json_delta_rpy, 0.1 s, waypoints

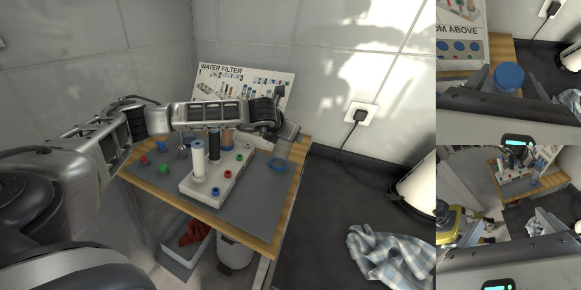R 387 -192 1177, 5 80 -59, 100 0 7, 110. L 620 219 1000, 79 -5 -61, -6 -100 0, 78. Base. Head 41 35. Camera 107 57 1308, 62 53 -58, 65 -76 0

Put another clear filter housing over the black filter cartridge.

{"right": {"position": {"x": -0.1, "y": 0.0, "z": 0.0}}, "left": {"position": {"x": 0.8, "y": 0.1, "z": -0.6}, "rotation": {"roll": 0.0, "pitch": -0.1, "yaw": 0.0}}, "base": {"forward": 0.0, "left": 0.0, "turn_left": 0.1}, "head": {"pan": -0.2, "tilt": 0.0}}
